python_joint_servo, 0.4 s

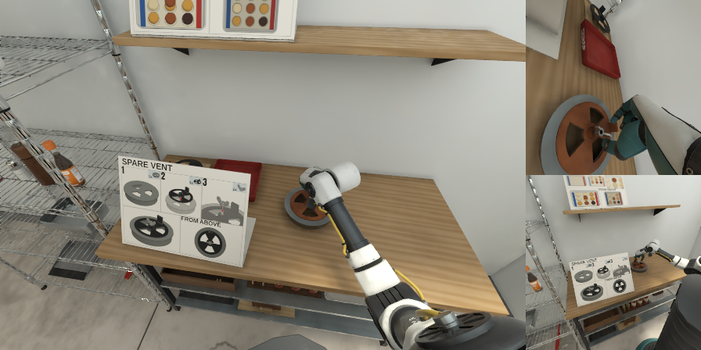R joints 13 26 99 22 -68 -23, 524 -393 102, 15 -30 -94, 94 35 4, 18, tips 15 24 124, 15 70 125, 6 44 75, -10 40 66, -22 39 60. Torso joints 454. Base. Camera 69 -35 702, 68 -26 -68, -36 -93 0
arm.servo_j([0.224, 0.451, 1.720, 0.382, -1.181, -0.393])
arm.gripper.move(0.018)
arm.move_thumb(0.015, 0.024, 0.124)
arm.move_index(0.015, 0.070, 0.125)
arm.move_middle(0.006, 0.044, 0.075)
arm.move_ring(-0.010, 0.040, 0.066)
arm.move_little(-0.022, 0.039, 0.060)
torso.move(0.454)
base.move(0.000, 0.000, 0.000)

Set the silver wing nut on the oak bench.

arm.servo_j([0.221, 0.443, 1.656, 0.428, -1.141, -0.512])
arm.move_middle(0.006, 0.043, 0.075)
arm.move_ring(-0.010, 0.040, 0.067)
arm.move_little(-0.021, 0.039, 0.060)
